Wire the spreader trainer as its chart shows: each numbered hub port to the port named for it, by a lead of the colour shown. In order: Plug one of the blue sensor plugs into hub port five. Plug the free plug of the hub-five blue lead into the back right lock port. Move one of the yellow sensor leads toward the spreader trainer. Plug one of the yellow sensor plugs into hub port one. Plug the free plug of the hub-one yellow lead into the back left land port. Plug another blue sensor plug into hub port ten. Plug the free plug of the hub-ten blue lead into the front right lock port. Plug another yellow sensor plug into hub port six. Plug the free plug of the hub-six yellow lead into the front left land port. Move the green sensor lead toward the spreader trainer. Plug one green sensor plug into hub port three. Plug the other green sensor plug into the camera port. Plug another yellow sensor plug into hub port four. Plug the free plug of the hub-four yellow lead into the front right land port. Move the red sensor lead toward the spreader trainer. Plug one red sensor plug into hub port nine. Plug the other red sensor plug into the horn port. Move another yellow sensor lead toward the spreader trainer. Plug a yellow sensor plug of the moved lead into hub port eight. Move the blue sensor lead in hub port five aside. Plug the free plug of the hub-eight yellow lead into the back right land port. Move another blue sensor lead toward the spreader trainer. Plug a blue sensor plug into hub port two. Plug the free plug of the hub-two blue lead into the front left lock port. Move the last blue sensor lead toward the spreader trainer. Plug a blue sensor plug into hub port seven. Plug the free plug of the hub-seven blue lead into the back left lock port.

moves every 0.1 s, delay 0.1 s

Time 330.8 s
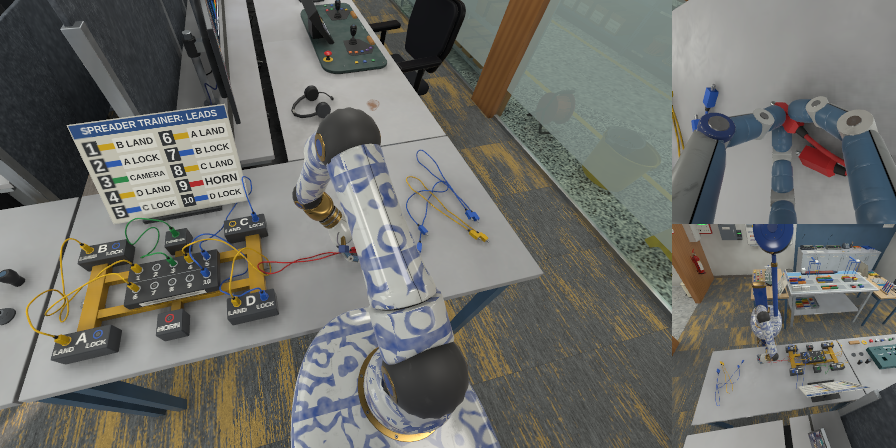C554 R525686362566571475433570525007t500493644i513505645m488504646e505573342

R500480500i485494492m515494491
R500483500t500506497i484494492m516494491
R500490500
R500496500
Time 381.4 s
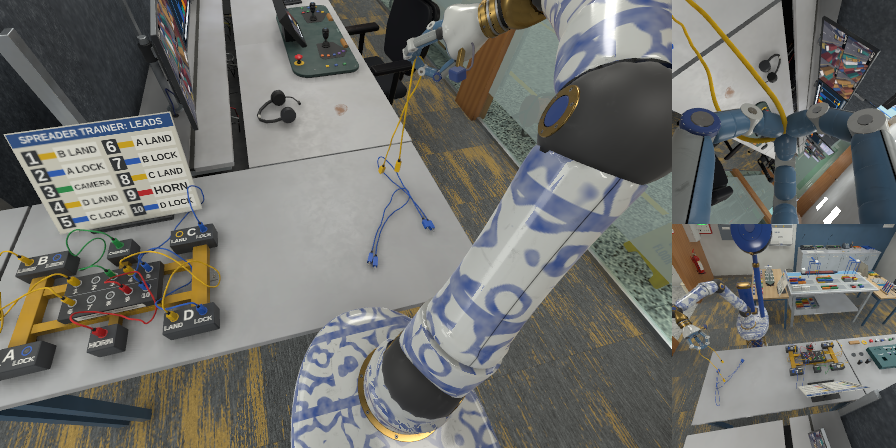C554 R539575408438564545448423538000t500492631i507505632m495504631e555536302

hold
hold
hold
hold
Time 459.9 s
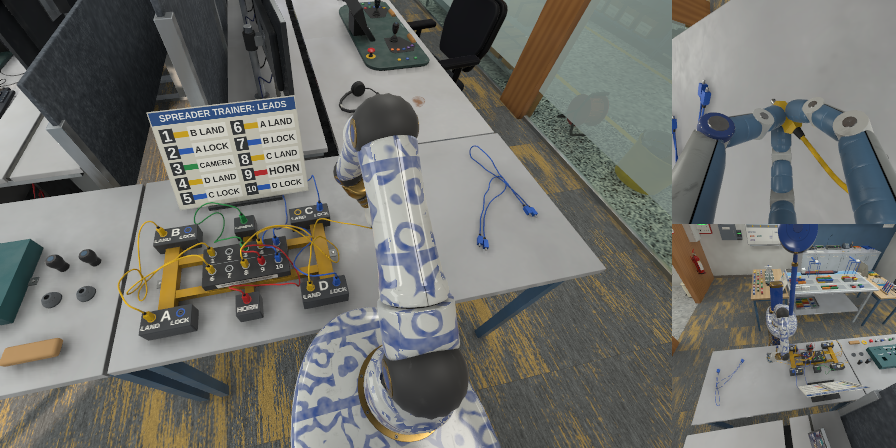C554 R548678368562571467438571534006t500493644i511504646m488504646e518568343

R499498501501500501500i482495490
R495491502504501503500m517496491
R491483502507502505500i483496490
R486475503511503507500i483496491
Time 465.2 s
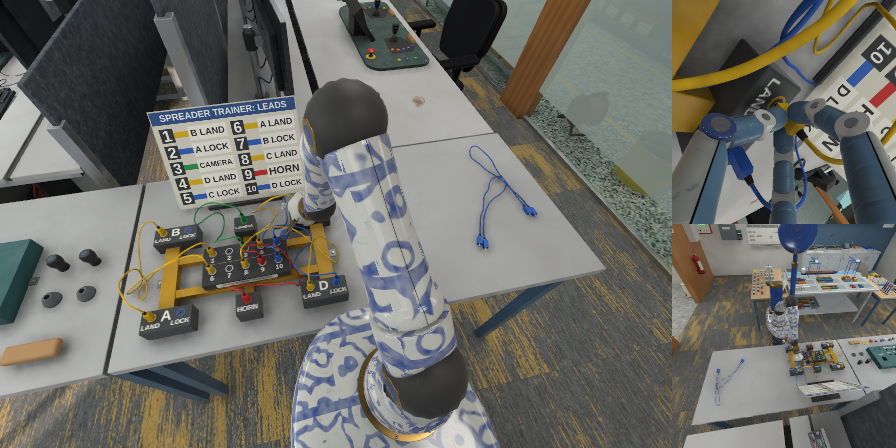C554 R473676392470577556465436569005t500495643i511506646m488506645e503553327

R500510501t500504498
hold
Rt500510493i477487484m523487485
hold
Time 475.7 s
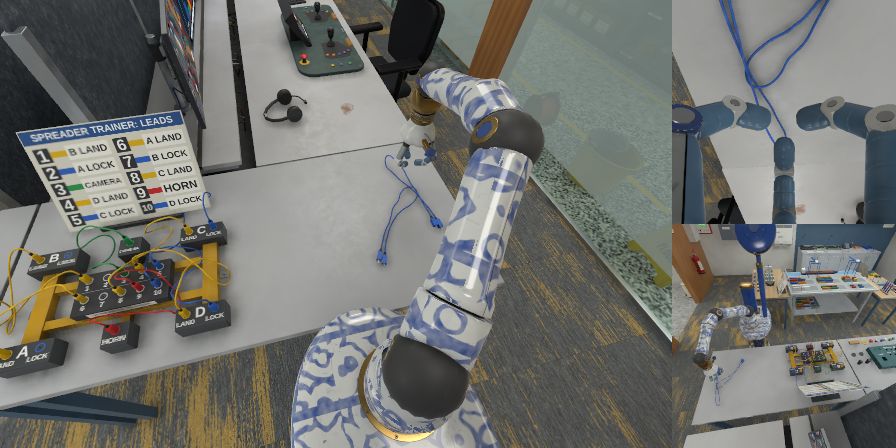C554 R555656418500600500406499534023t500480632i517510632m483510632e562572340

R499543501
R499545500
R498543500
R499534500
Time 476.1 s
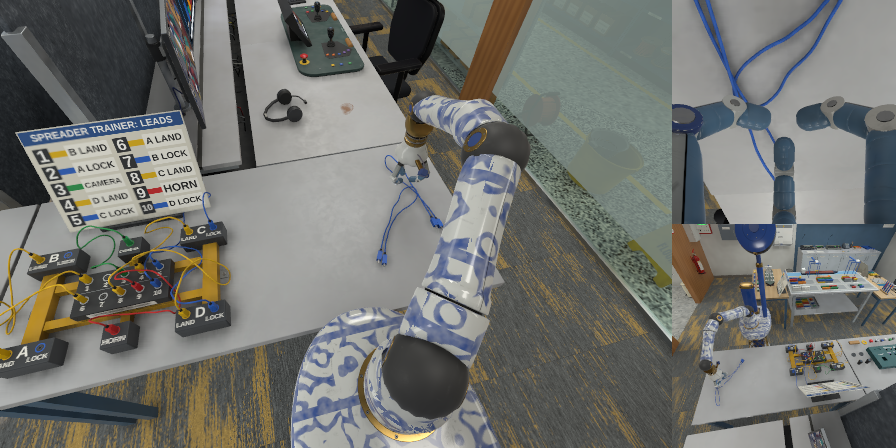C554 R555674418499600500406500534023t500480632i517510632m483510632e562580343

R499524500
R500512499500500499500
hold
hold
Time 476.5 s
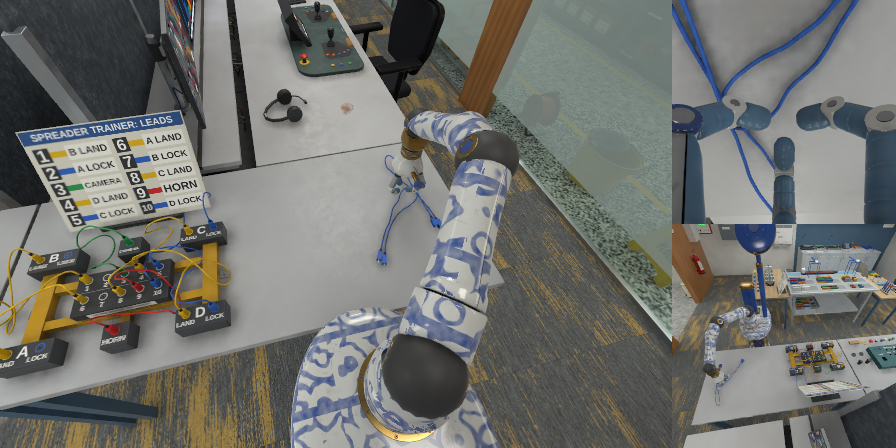C554 R555683418500600500406500533023t500480632i517510632m483510632e562585346

hold
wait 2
R499508501
R498516501
R498518501
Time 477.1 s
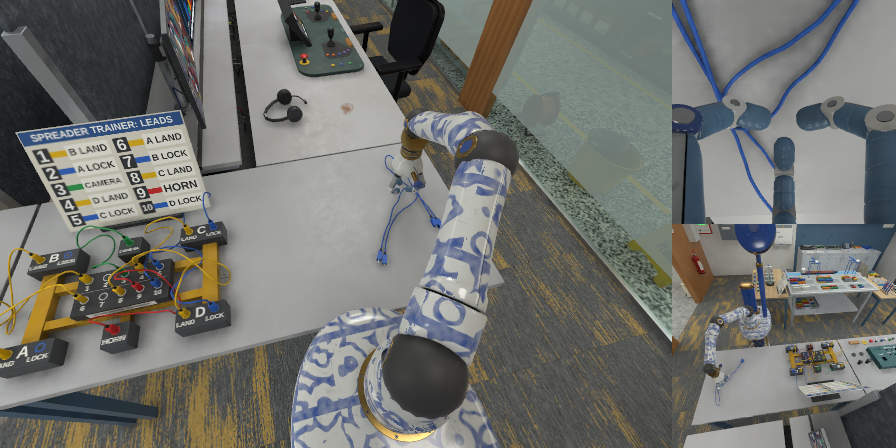C554 R554684419500600500406500533023t500480632i517510632m483510632e562586346

R498516501501500501500
R499514500
R500512500
R500510500
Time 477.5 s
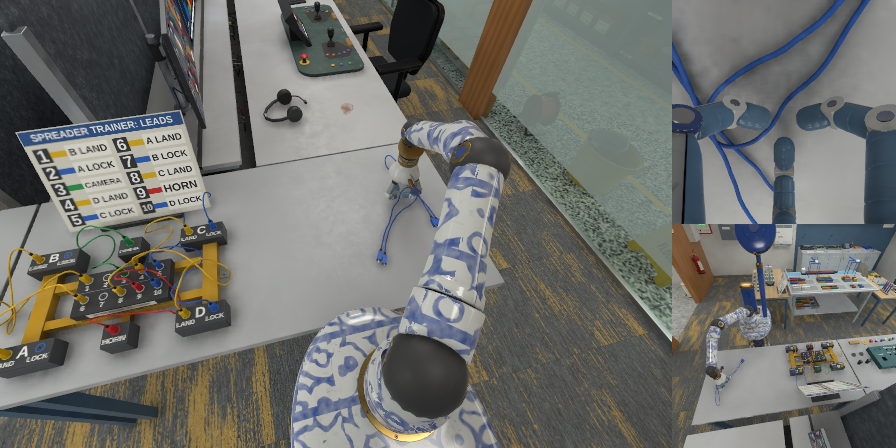C554 R554691419499600500406499533023t500480632i517510632m483510632e561590348

R500509500
hold
hold
Rt500502501i498499501m502499501
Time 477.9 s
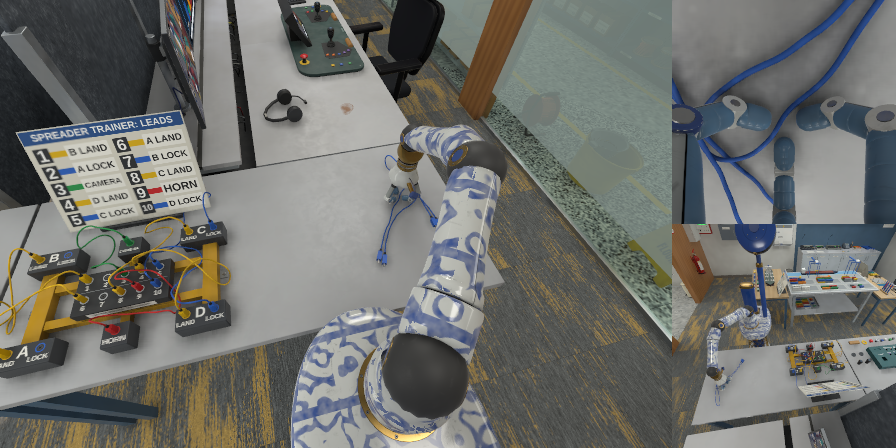C554 R554695419499600501406499533023t500480632i517510632m483510632e561592348

Rt500505501i496498501m504498501
Ri496497500
Rt500504500i496497500m504497500
Rt500504500i496497500m504497500
Rt500504500i496498500m504497500
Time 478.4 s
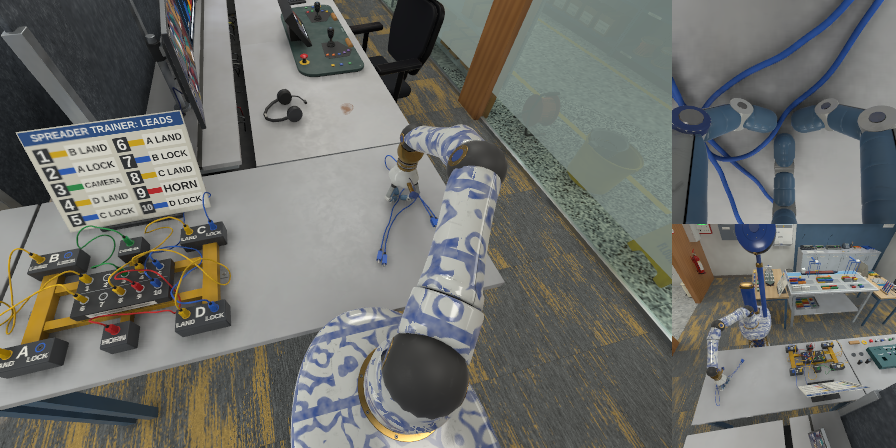C554 R554694419499600501406499533014t500485632i513507633m487508633e561592348

Rt500504500i496498500m504498500
Rt500504500i496498500m504498500
Rt500504500i496497500m505497500
Rt500505500i495497500
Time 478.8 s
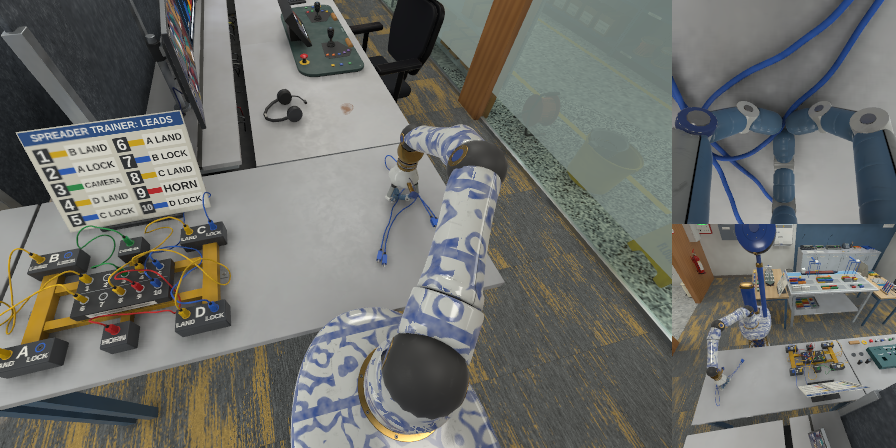C554 R554694419499600501406499533005t500490633i509505633m491505633e561592348

Rt500501499m501500499
Rt500503498i496498497m504498497
Rt500506496i492495494m509495494
Rt500510494i488493491m513493491
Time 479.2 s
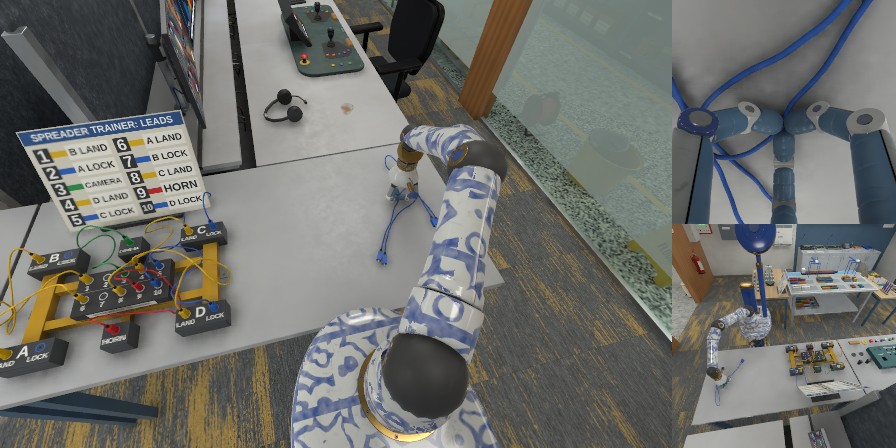C554 R554694419499600501406499533004t500490633i508505634m491505633e561592348

Ri487493490m513493490
Rt500509494
hold
R501497500m512493491
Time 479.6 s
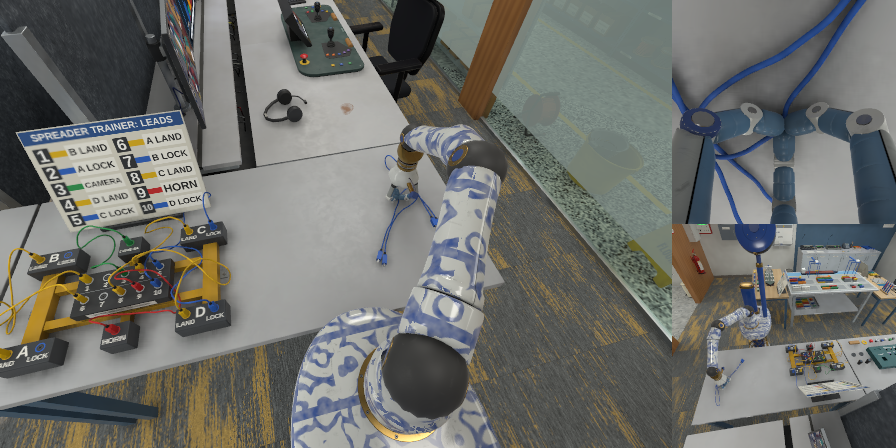C554 R554694419499600501406499533001t500492633i507504633m492504633e561592348

R501493500e503497498
R500489500e503495498
R500488499e501493498
R499484500e501491497
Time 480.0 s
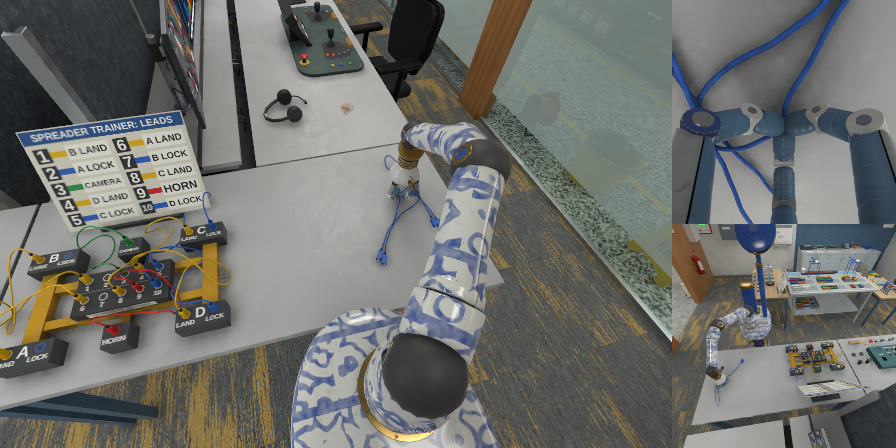C554 R554691419499600501406499533001t500492633i507504633m493504633e562591348

R500481500
R500479500
R500480500
R500488500
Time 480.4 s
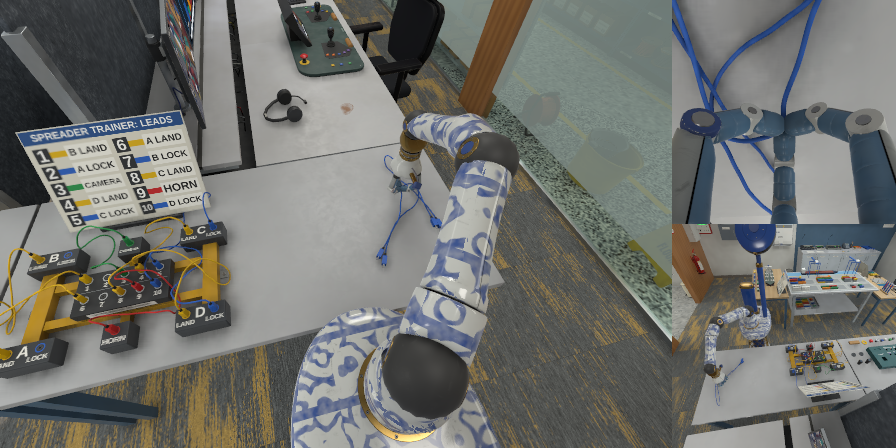C554 R554683419499600501406499533000t500492632i507504633m493505633e562586346

hold
hold
hold
hold
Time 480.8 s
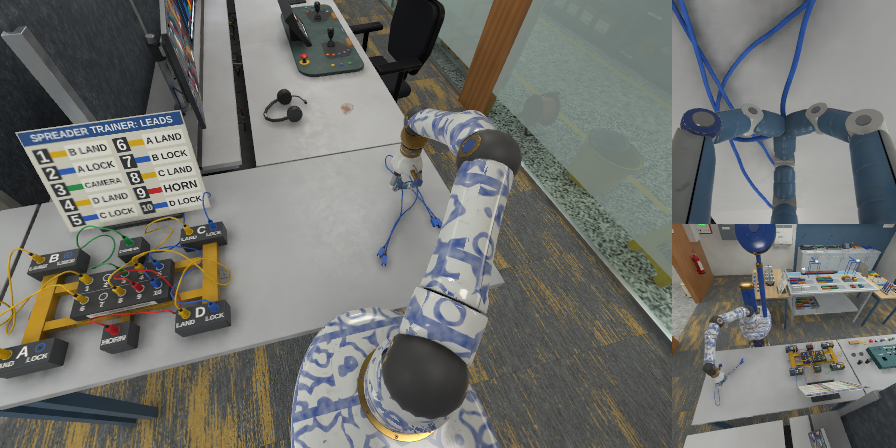C554 R554681419499600501406499533000t500492632i507504633m494504632e562585345

hold
R501487497501501502500t500508494m511493491
R502473494503501506500t500509493i487492489
R503460491505502509500m511493490
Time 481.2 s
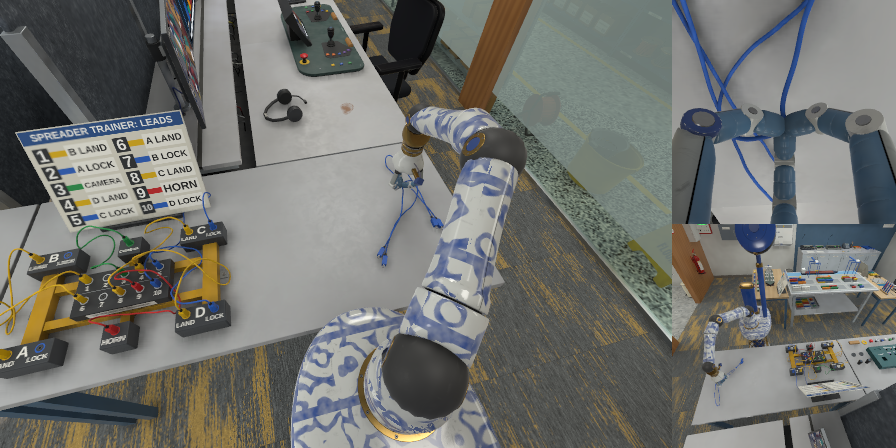C554 R554678418497600502406497534000t500492632i507504633m495504632e563583344

R504453489506502511500
R504449488506502512500
R504448488506503512500t500509494
R503447490506503512500
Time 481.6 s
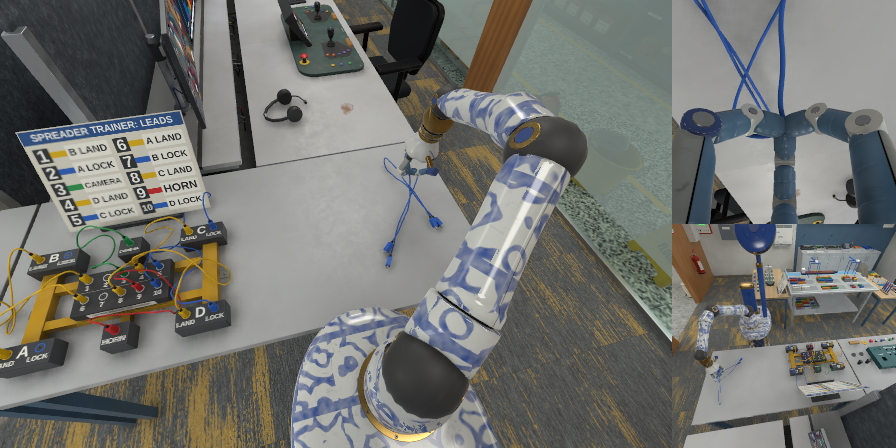C554 R555658414482598512409479536000t500493632i507504633m495504632e572570333

R503447491506502513500e519483469
R503448491505502513500e518488471
R503448492505502513500
R502448493506502514500
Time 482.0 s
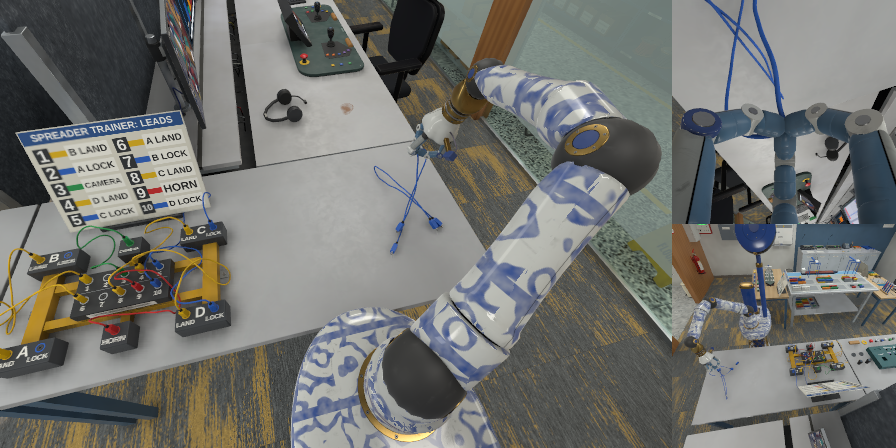C554 R555635410466592521416461537000t500493632i507504633m495504632e578561319

R503447494506502514500
R503447494505502513500
R502447495505502513500
R502447496505501514500
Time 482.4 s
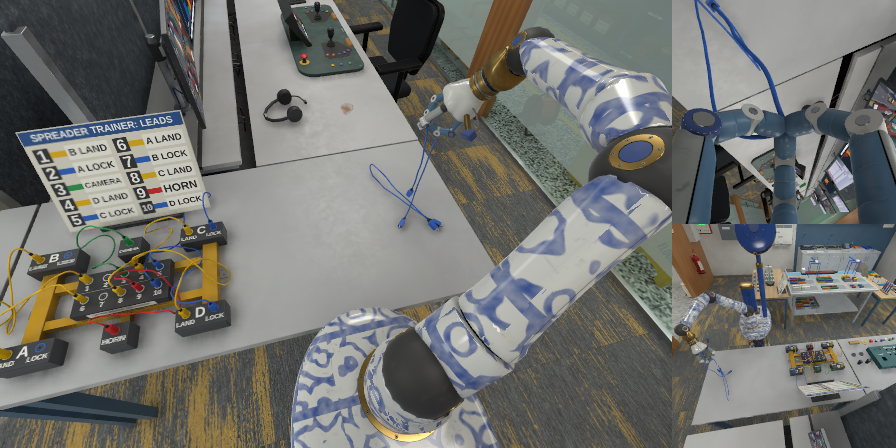C554 R556613408451582530426443536000t500493632i507504633m495504632e582556309

R503447496506501514500
R502448496506501514500
R501448496505501513500
R502450497505501513500
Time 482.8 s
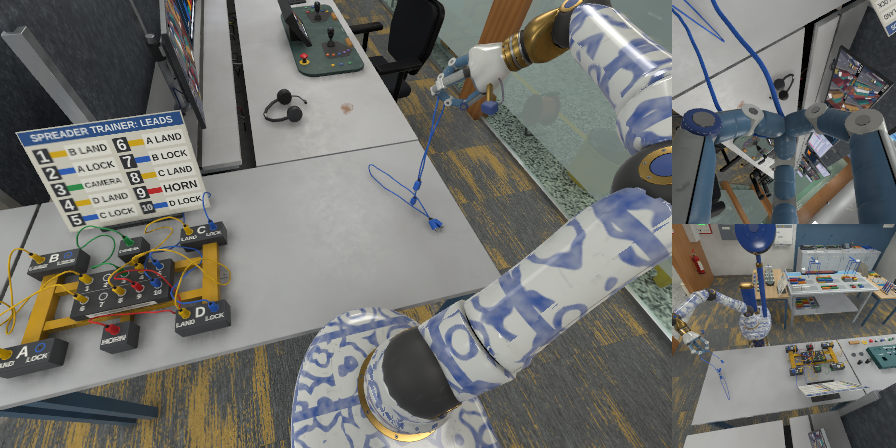C554 R556590406438569538439427532000t500493632i507504633m495504632e584554303

R502454497505501512500
R502463497504501510500
R500474498502501507500
R500486500501500504500
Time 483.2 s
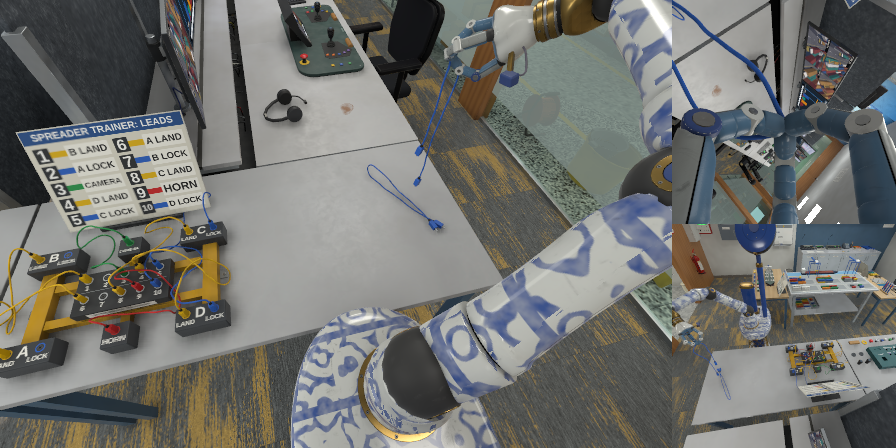C554 R556572405429557543451418528000t500493632i507504633m495504631e585554301

hold
hold
R500500500500500501500
hold
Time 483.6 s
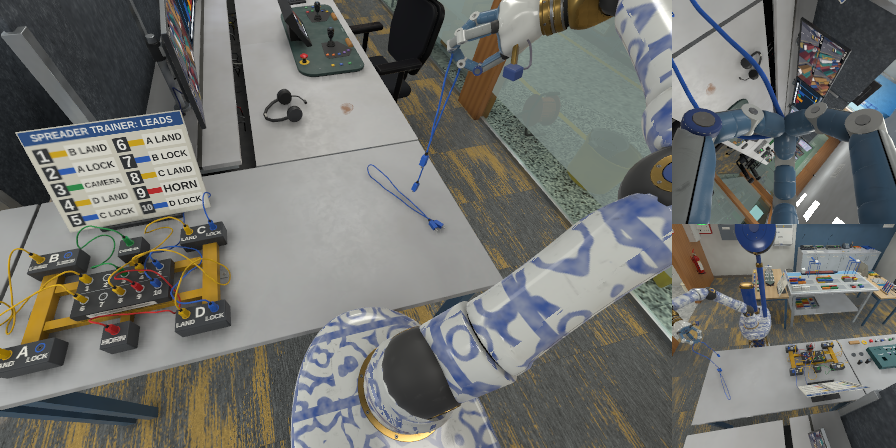C554 R556570405428555543453416528000t500493632i507504633m495504631e585554301

hold
hold
hold
hold
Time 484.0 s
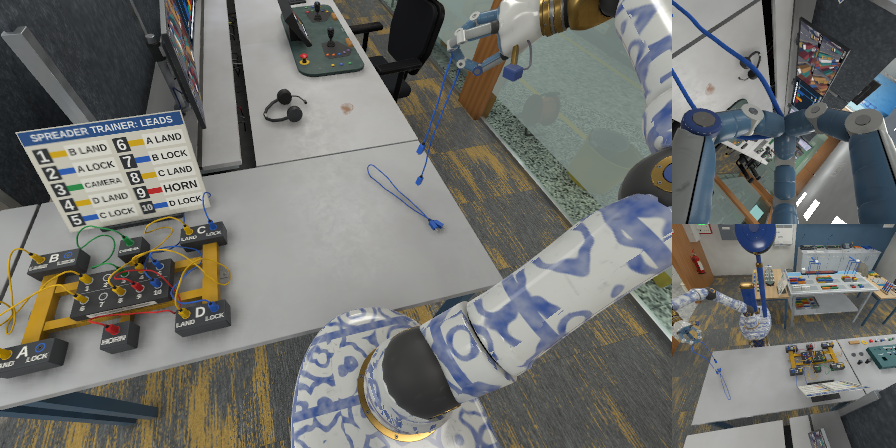C554 R556570405428554543454416528000t500493632i507504633m495504631e585554301

hold
hold
hold
B500505500
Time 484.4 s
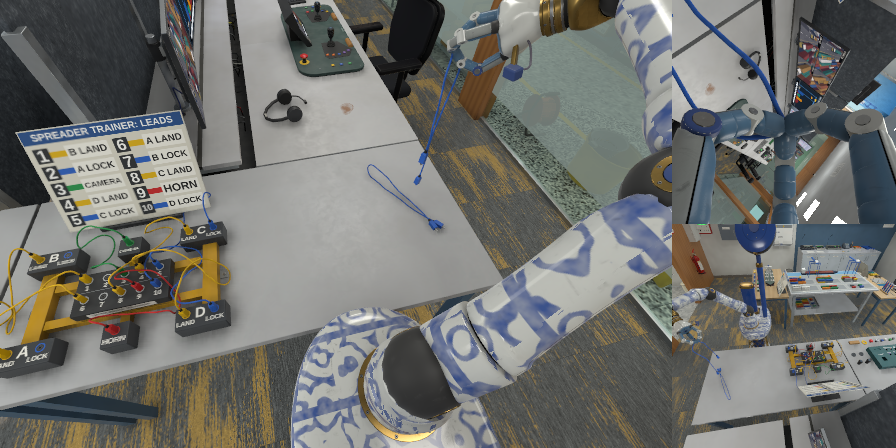C554 R556570405428554543454416528000t500493632i507504633m495504631e585554301

B500514500
B500523500
B500531500
B500539499
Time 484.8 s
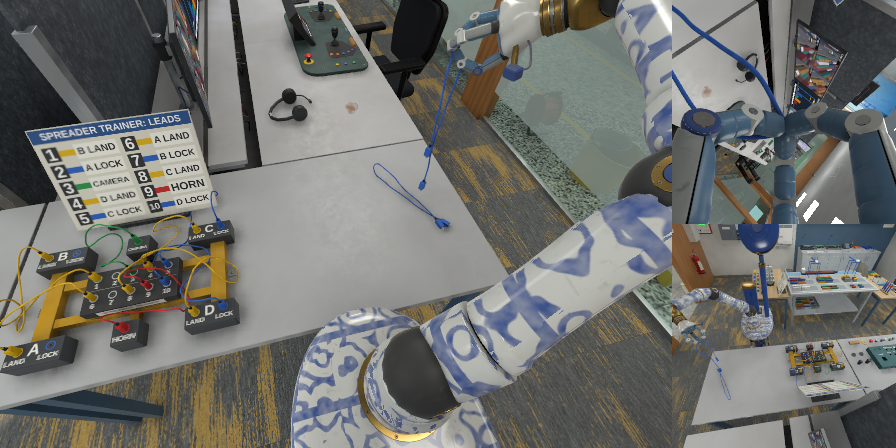C554 R556570405428554543454416528000t500493632i507504633m495504631e587554301

B500545499
B500550500
B500554500
B500556499
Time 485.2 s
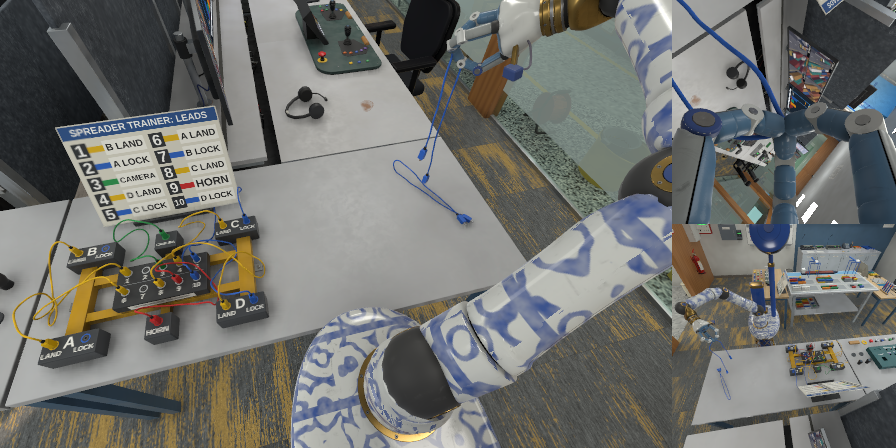C554 R556570405428554543454416528000t500493632i507504633m495504631e588554302

B500558499
B500557500
B500554500
B500550499
